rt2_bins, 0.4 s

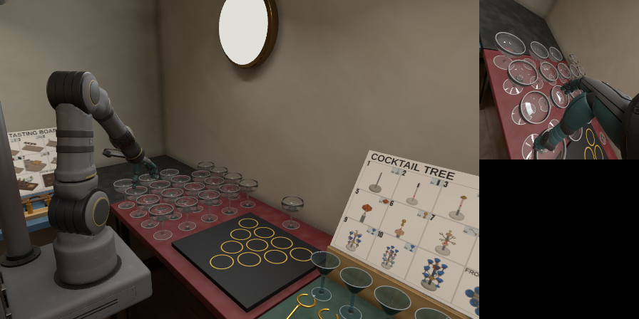R 343 302 1007, 0 -1 -100, 87 49 0, 81, tips 13 -16 100, 18 94 101, 4 95 102. Base. Camera -96 -742 1447, 61 73 -31, 77 -64 2

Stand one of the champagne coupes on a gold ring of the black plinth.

0 137 142 98 128 128 136 0 127 128 128 128 128 128 128 128 128 128 128 128
